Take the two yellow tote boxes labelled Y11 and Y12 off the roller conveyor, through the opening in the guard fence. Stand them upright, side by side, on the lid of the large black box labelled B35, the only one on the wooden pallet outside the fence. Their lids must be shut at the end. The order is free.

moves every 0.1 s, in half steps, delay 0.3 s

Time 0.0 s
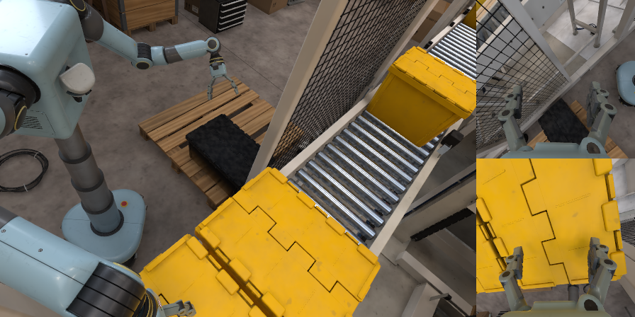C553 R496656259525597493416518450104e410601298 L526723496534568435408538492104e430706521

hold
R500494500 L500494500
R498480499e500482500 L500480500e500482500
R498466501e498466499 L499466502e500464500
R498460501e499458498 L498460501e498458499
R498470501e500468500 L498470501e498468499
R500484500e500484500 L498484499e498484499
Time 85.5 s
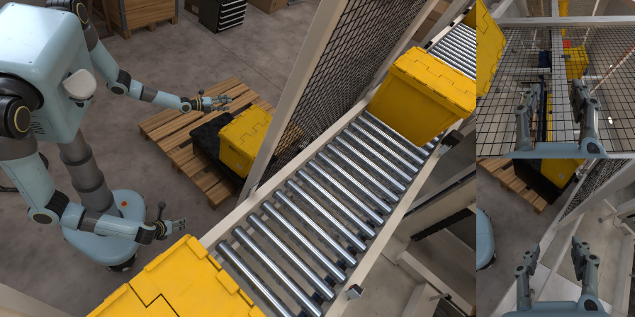C553 R492802373545572553589457482058e391734348 L536758525597498524499400494056e407730502

R500470500e505458504 L500470500e507456498
R500476500e504470501 L500476500e504468499
R500482500e502482501 L500484500e500482500
Re498492499 L500490500e500492500
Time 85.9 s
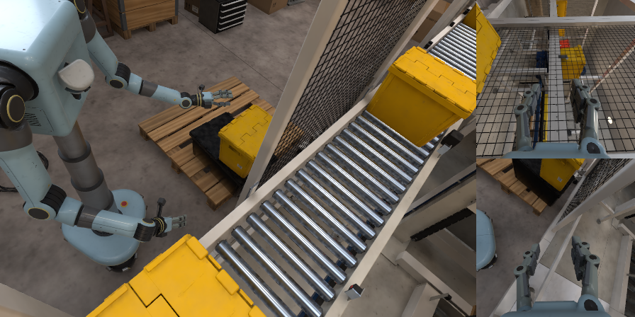C553 R492794372545572553589457482058e391725348 L536750525597498524499400494056e408721502

hold
hold
hold
R500484494496504499500 L497500497499498502500
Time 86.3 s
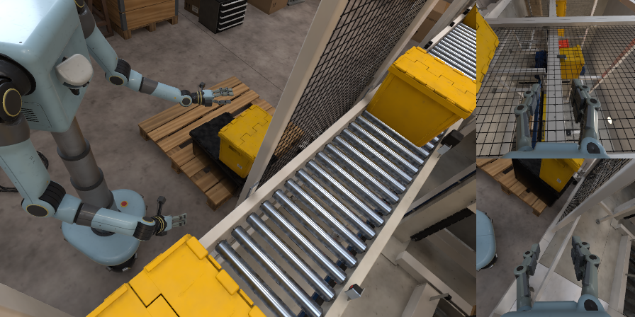C553 R492791372545572553589457482058e392720348 L536747525597498524499400494056e408716502

R501470484492508500500 L496500493499496504500
R502454473487514500500 L494502486498494506500
R502442465484520497500 L496502480500494508500
R502432459482524497500 L496502480498496508500
R502428457481524494500 L494502477498496508500
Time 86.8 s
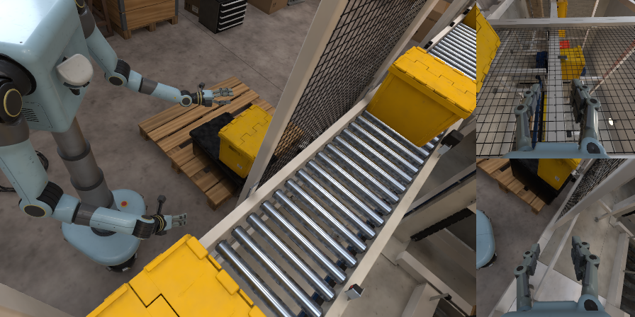C553 R492788371547573549588457480058e389720347 L536748525597500525501400495056e408717501

R501426456479526494500 L494504479497496510500
R499424454479528494500 L496504480497498510500
R498420451479528492500 L496502480498498508500
R497420453478528489500 L494502479498498508500
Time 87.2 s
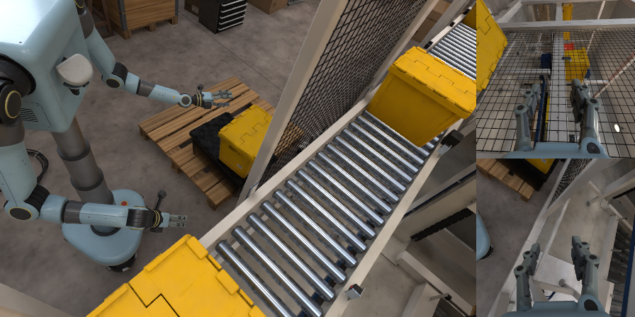C553 R492775363555577531583452472058e381719344 L535748520596505528507400496056e405718497

R495422453478528489500 L493502481498498508500
R495422453479530487500 L493504481496498507500
R493422452479530487500 L496504480496498507500
R493424452479528487500 L496502480497500510500
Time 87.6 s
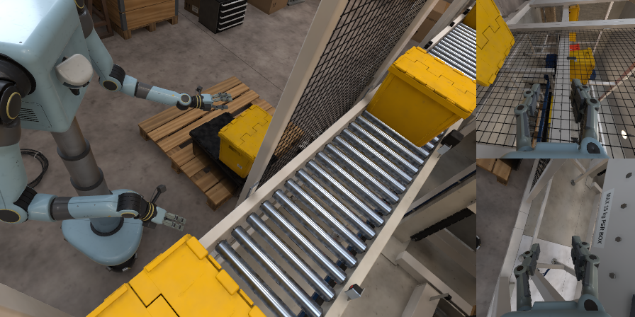C553 R492758353564576508573442464058e375718341 L534749516595512530513401499056e404719494

R492424452479528487500 L494502479497502510500
R490424451477528485500 L494502479497502510500
R489422453477528485500 L494504479495502509500
R489422453477528485500 L494504479495502509500
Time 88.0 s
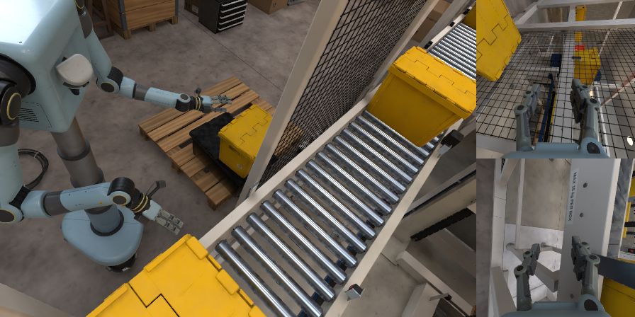C553 R490741343570570483559431459058e373718341 L533750512593519530519402501056e402719491

R488422450477528485500 L494504479497504511500
R486424450477528485500 L494502477497506511500
R485424452477528485500 L494502477496506513500
R485422454477528487500 L492502477496508513500
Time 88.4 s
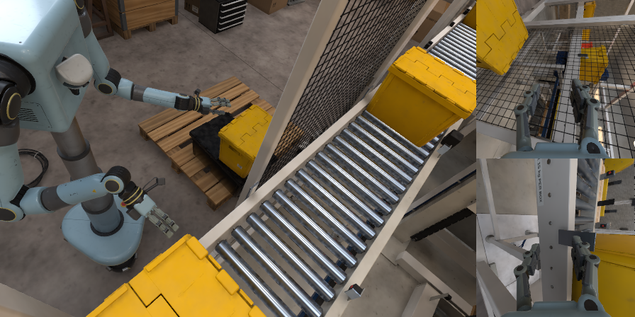C553 R488725333571558459543419460058e373718342 L532751507592526528526404504056e400720488

R485422454477528487500 L493502475494510515500
R485424454477526487500 L491504474493512517500
R485422454475526486500 L492502472495516517500
R483422453475526486500 L490502472496520520500
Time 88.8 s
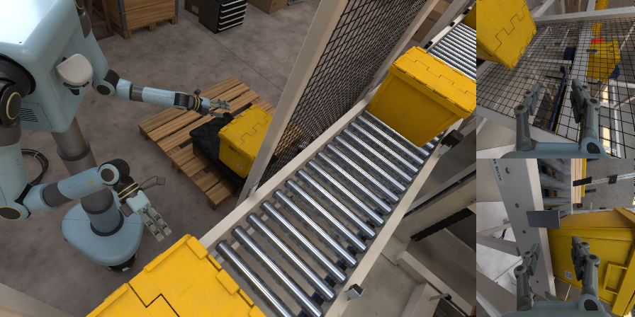C553 R484708323566542438526409467058e376719344 L530752502591535523535407505056e399720487

R482424457474526488500 L488502471496524522500
R480428461474526490500 L488500471496528522500
R482428463474526490500 L487500473496530522500
R484430462473524492500 L485498473496532522500
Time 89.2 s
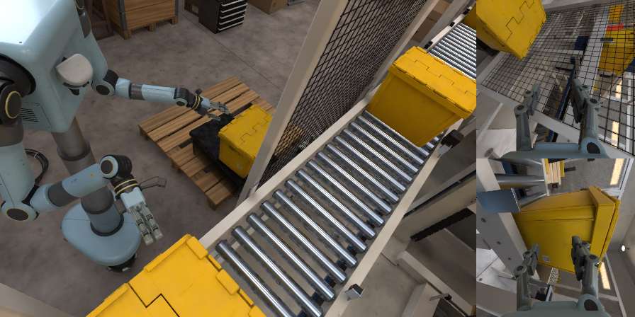C553 R481692313556524421511403479058e381719343 L528752496587548512548412504056e399720487

R492442458479518494500 L485498475496534520500
R499458456489512497500 L487496475499534518500
R505476462 L484496476499534518500
R507488475500500500500 L483496478499532516500
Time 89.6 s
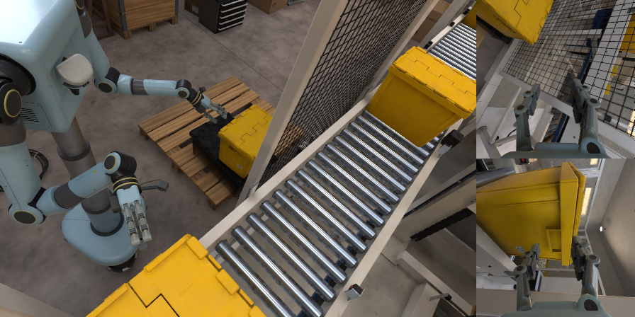C553 R477677305542505409501400496058e388718340 L525753490579561492561421495056e400720492

R503496489 L488496486498526512500
L490498491498520508500
L495498496498512506500
hold
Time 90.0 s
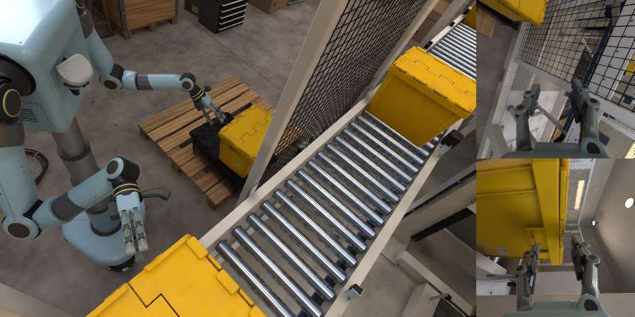C553 R477671297538500407500400500058e391713328 L522752484566570474567429480056e404718496

hold
hold
hold
hold
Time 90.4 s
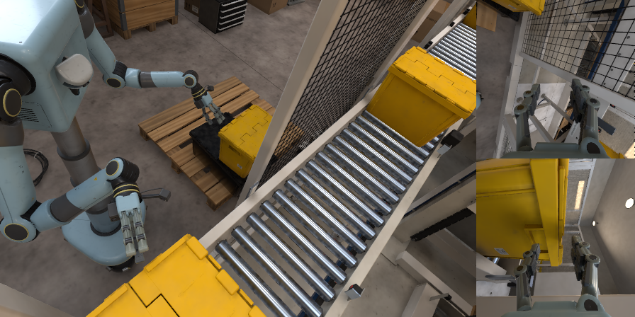C553 R477670297538500407500400500058e391712326 L521751483560572467568431474056e407717498

R502500501
R504502501
hold
R499500502
hold
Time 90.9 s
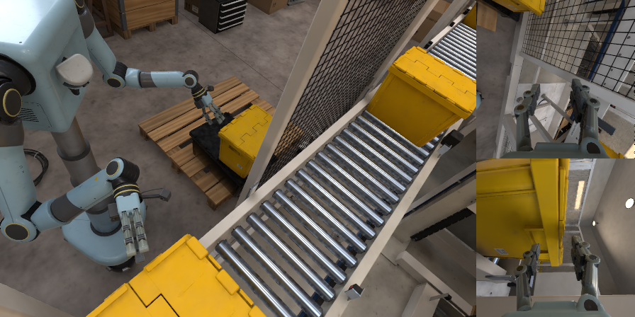C553 R478671297538500407500400500058e391712327 L521752483560573467568432474056e407717498

hold
R508500488
R515502477
R518502474
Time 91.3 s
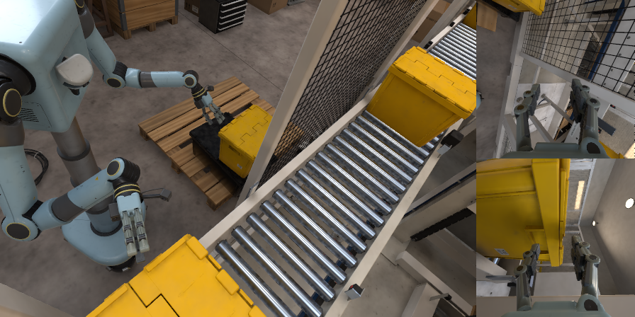C553 R478671297538500407500400500058e391713327 L521752483560573467568432474056e407717498

R517502478
R513498483
R508498488
hold
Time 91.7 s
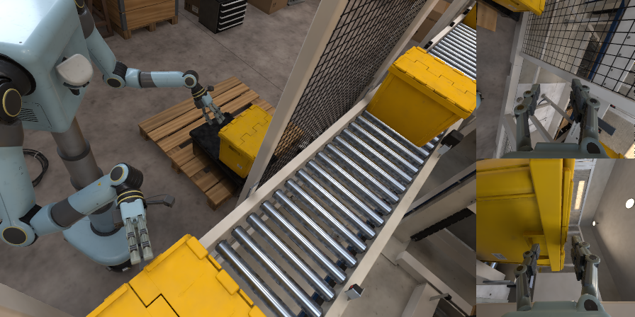C553 R481671292538500407500400500058e392710323 L521752483560573467568432474056e407717498

R501500498
hold
R500500500500500500460
R500500500500500500460
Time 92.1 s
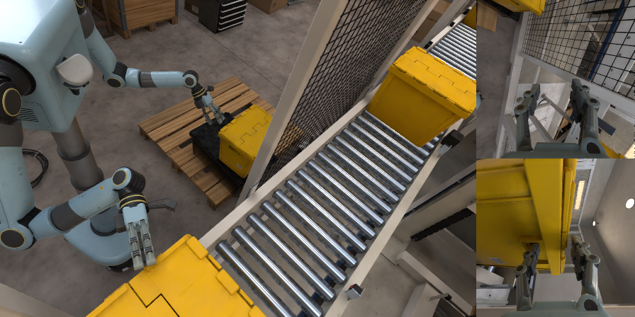C553 R483671290538500407500400500058e393708320 L521752483560573467568432474056e407717498

R498500499500500500460
R498500499500500500460
R498498501500500500460
hold
hold
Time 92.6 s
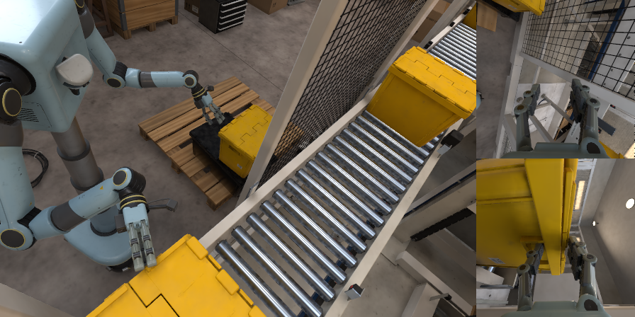C553 R483671290538500407500400500040e393708320 L521752483560573467568432474056e407717498

hold
hold
R504492501501500502500
R512486502503502503500
R524482505503506503500
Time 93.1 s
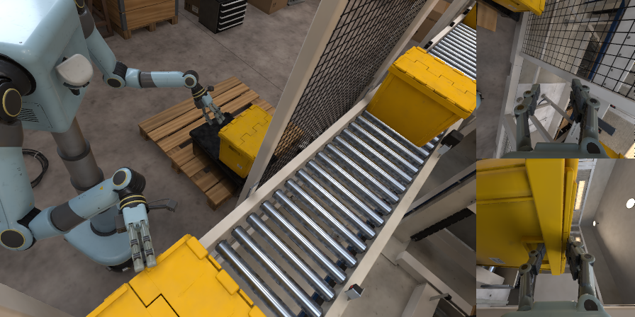C553 R483672290538500407500400500038e393708320 L521752483560573467568432474056e407717498

R534484510504510501500
R544488519504514499500
R550492528502514499500
R556496536501514498500
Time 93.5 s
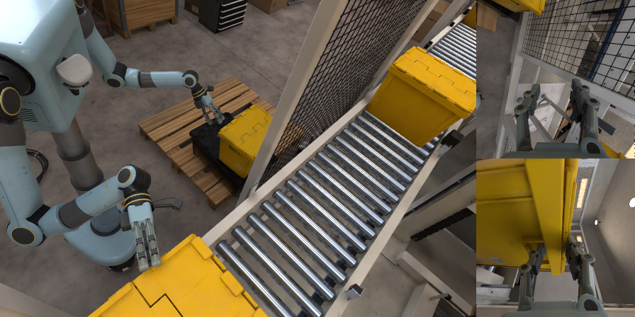C553 R486669290535502406501400498038e399709323 L521751483560573467568432474056e407717498

R559498541501512498500
R557496548501506498500
R552494551
R543492551501498498500
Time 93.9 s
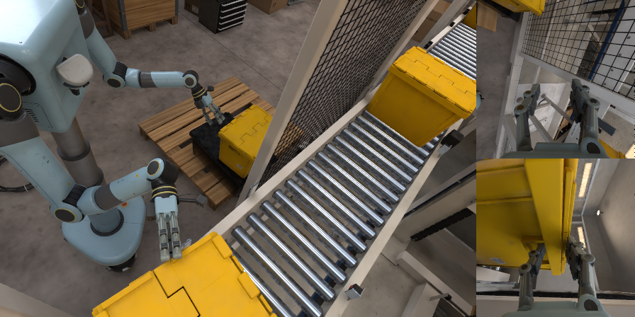C553 R497669296523503403501400497038e416712343 L521752483560573467568432474056e407717498

R539492551
R532492547 L497500503
R523492540
R515492527
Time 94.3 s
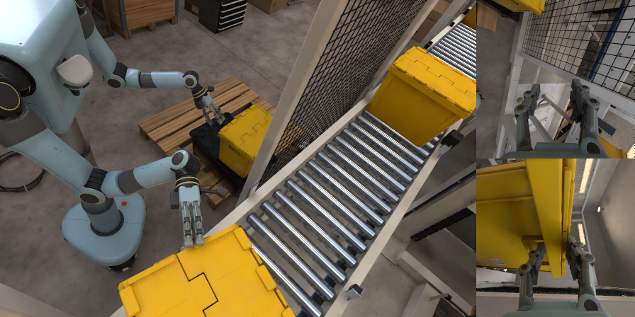C553 R508669305520504402501400496038e428709359 L521752482560573467568432474056e407717498

R507492519 L497498503
hold
L497498503
hold
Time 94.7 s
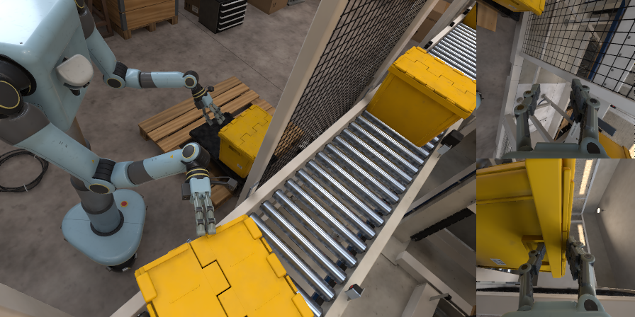C553 R514669311521504402501400496038e432707366 L521752482560573467568432474056e407717498

R494492505
R496492505
R501492511
R505492518
R515492527
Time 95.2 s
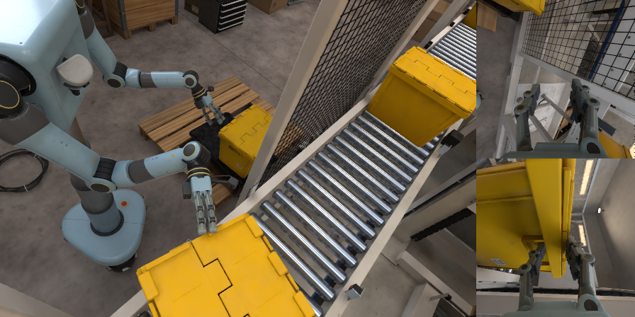C553 R515669312521505402501400496038e433706367 L521752483560573467568432474056e407717498

R521492533
R525492541
R527494543
R525498541496500499500
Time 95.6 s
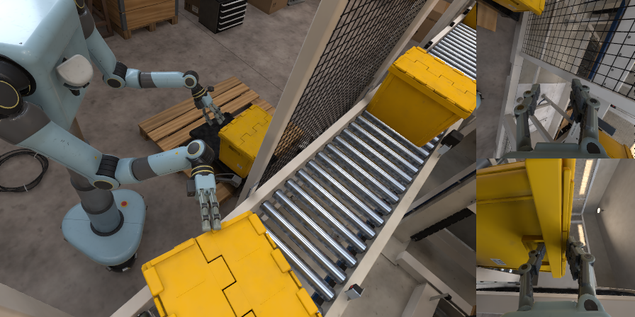C553 R518669315520504402501400496038e434705369 L521752482560573467568432474056e407717498

R517504534
R507506527494500498500
R500508521494500498518
hold
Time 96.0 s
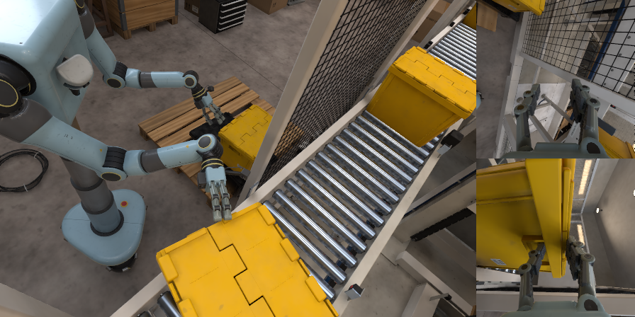C553 R524670322520503402501400497038e439701375 L521752483560573467568432474056e407717498

hold
hold
hold
R496504499502494501500
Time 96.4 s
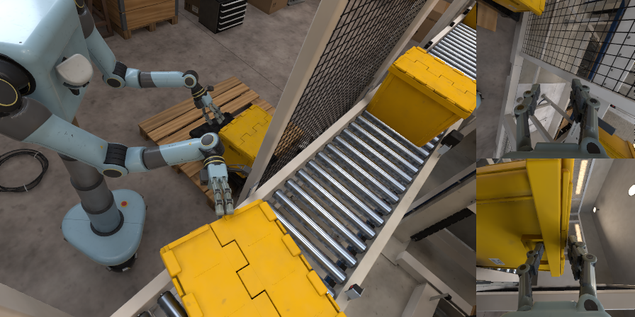C553 R525671326520500402499400500051e439701378 L521752483560573467568432474056e407717498

R493502504502484501500
R488498511500474500500 L498498501
R488498513500468500500
R488500511500466500500
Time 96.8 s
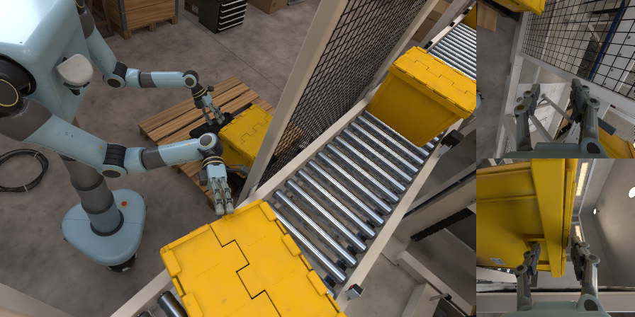C553 R525672325523501403500400499056e438701378 L521752483560573467568432474056e407717498

R489500507500466500500
R490500505498464499500
R491498503499464498500
R494498500501464498500
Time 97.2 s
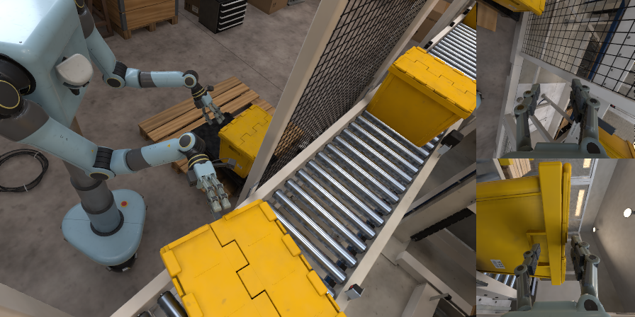C553 R522671328545501411501400499056e427709378 L521752483560573467568432474056e407717498

R494498498500466500500
R495498496500466500500
R497498497500464500500
R497498497500464500500
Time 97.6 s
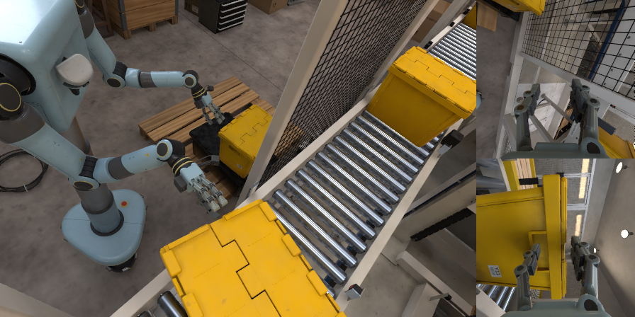C553 R521671329567500426500400500056e417715372 L521752483560573467568432474056e407717498

R497500495500464500500
R499500496500464500500
R499500498500464500500
R497500497502470501500
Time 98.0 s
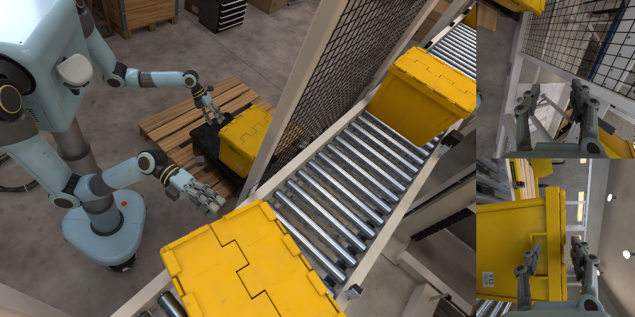C553 R520671329584500446500400500056e408718356 L521752483560573467568432474056e407717498

R497500497502480501500
R499500498500490500500
R502500501500496500500
hold
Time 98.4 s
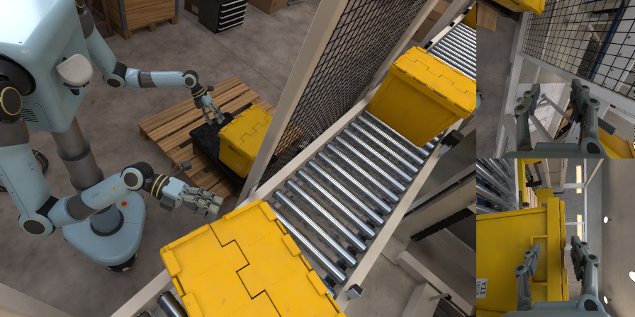C553 R519671328594500466500400500056e400713332 L521752483560573467568432474056e407717498

hold
hold
hold
R499498498
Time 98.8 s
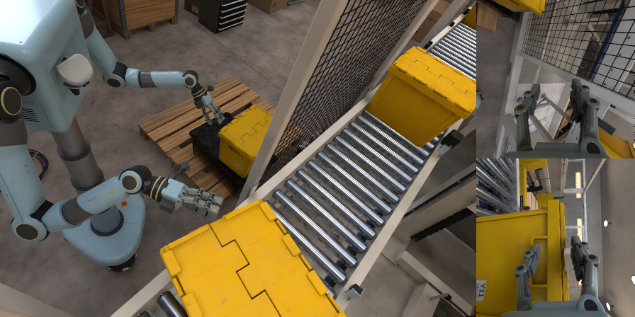C553 R520671328595500469500400500056e398711327 L521752483560573467568432474056e407717498

hold
R498500499
hold
hold
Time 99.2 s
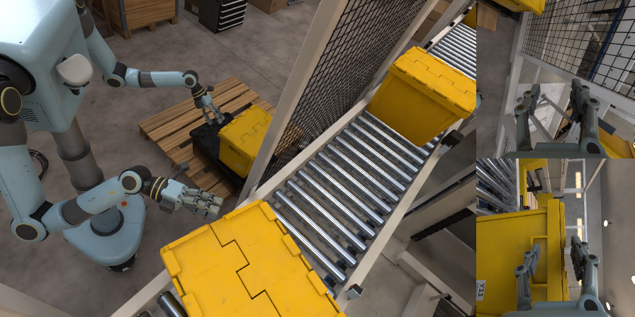C553 R520671328595500469500400500056e398711327 L521752483560573467568432474056e407717498

hold
R501498490
R504498478500502500500
R507500477
R507500483
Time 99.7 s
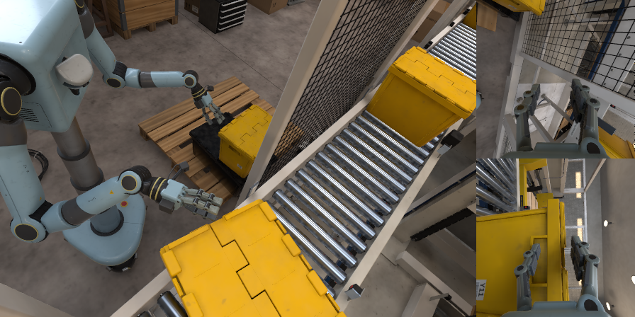C553 R519671328595500469500400500056e398711326 L521752483560573467568432474056e407717498

R505498491
R501498498
hold
hold
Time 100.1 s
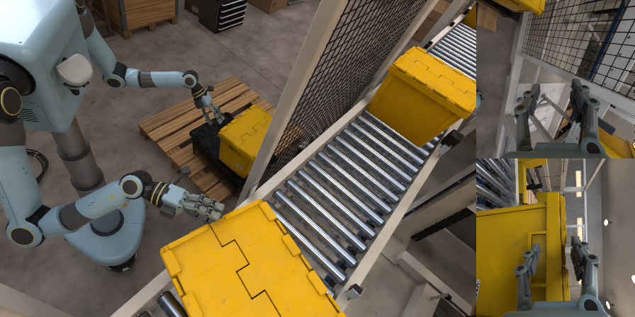C553 R521671324595500469500400500056e398708322 L521752483560573467568432474056e407717498

hold
hold
hold
R499500502
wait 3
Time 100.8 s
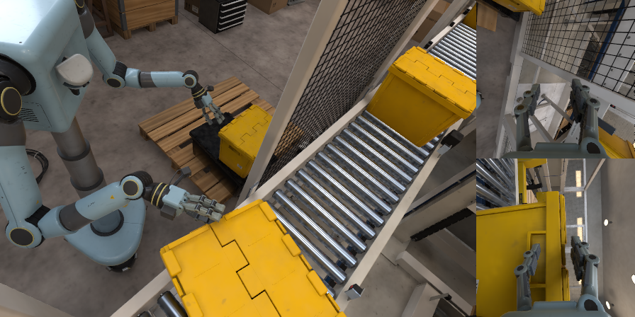C553 R521671323595500468500400500056e398708322 L521752483560573467568432474056e407717498

R501498498
R501498496
R501498496
R501500496
R503500497
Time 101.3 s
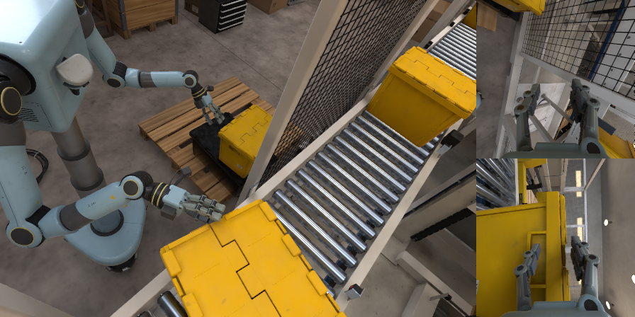C553 R521671323595500468500400500056e398708322 L521752483560573467568432474056e407717498

R504500495
R502498494
R502498494
R498500499
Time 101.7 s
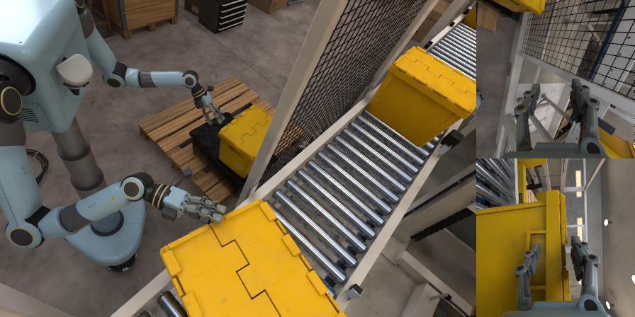C553 R522671322595500469500400500056e399708321 L521752483560573467568432474056e407717498

hold
R500500500
hold
hold
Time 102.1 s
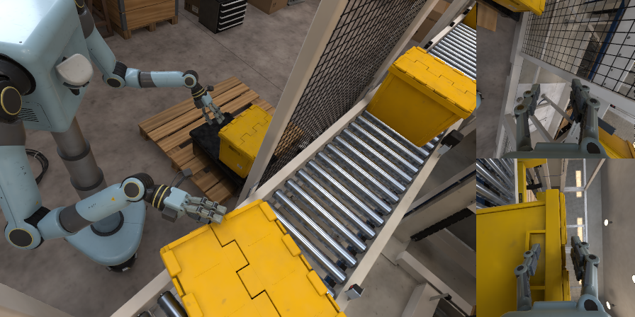C553 R522671322595500469500400500056e399707320 L521752483560573467568432474056e407717498

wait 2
R497498497
R495498496500500500460
R497500497500500500460
R499500498500500500460
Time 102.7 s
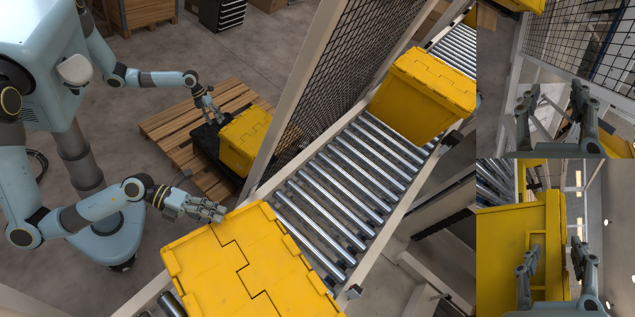C553 R522671322595500468500400500056e399707321 L521752483560573467568432474056e407717498

R501498498498500499460
R501498498498500499490
R501498498500500500490
R501498498500500500490
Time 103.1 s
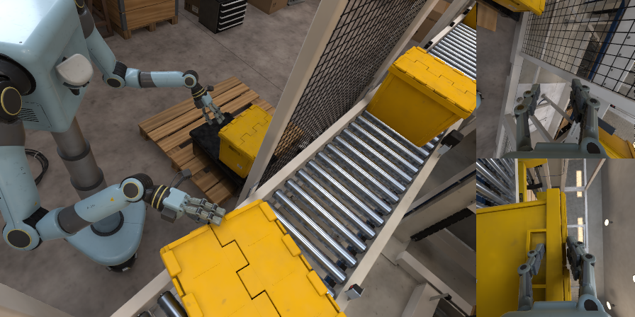C553 R522671322595500469500400499038e398707320 L521752483560573467568432474056e407717498

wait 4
R504490493502500501500
R508482486503500503500
R513470477507500504500
R517462472509500505500
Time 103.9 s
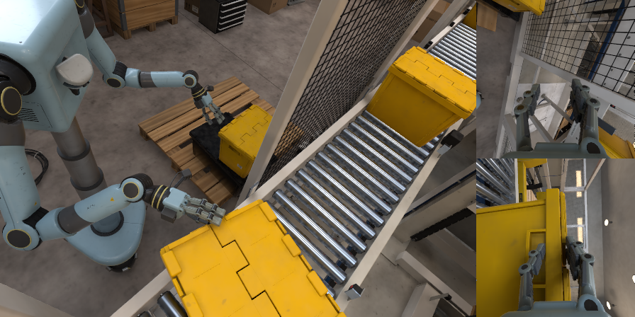C553 R522671322595500469500400500038e398707320 L521752483560573467568432474056e407717498

R520450466510500507500
R523442465514500508500
R524434468516502511500
R520428475517502511500
